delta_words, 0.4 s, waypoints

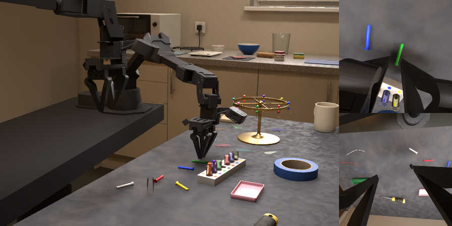R -131 213 961, 3 99 -11, 26 10 96, 66. L 98 404 1197, -4 100 -9, 42 10 90, 20. Camera 433, 0 23 97, 100 -1 0

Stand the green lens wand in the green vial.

R right 0 L down 16 tipaway 0 close 6
